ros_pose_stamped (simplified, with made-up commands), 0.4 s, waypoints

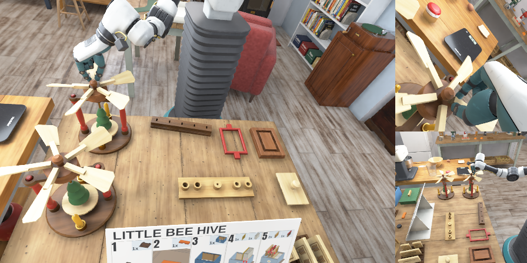R 514 -604 263, -6 -4 -100, 13 -99 3, 1, tips 16 35 124, 16 56 126, 6 46 63, -10 43 56, -22 42 51. Base. Camera 1149 -485 714, -61 28 -74, 24 96 17
pose: {position: {x: 0.5137, y: -0.6038, z: 0.2631}, orientation: {x: 0.997, y: 0.067, z: -0.033, w: 0.017}}
gripper: {position: 0.0008}
thumb: {thumb_x: 0.0155, thumb_y: 0.0351, thumb_z: 0.1239}
index: {index_x: 0.0160, index_y: 0.0563, index_z: 0.1255}
middle: {middle_x: 0.0061, middle_y: 0.0455, middle_z: 0.0625}
ring: {ring_x: -0.0102, ring_y: 0.0433, ring_z: 0.0556}
little: {little_x: -0.0221, little_y: 0.0420, little_z: 0.0511}
base: {forward: 0.0000, left: 0.0000, turn_left: 0.000}

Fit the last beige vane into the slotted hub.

pose: {position: {x: 0.5145, y: -0.6040, z: 0.2483}, orientation: {x: 0.997, y: 0.074, z: -0.021, w: 0.022}}
gripper: {position: 0.0000}
thumb: {thumb_x: 0.0183, thumb_y: 0.0510, thumb_z: 0.1181}
index: {index_x: 0.0189, index_y: 0.0395, index_z: 0.1186}
middle: {middle_x: 0.0060, middle_y: 0.0455, middle_z: 0.0623}
ring: {ring_x: -0.0105, ring_y: 0.0428, ring_z: 0.0557}
little: {little_x: -0.0217, little_y: 0.0421, little_z: 0.0512}
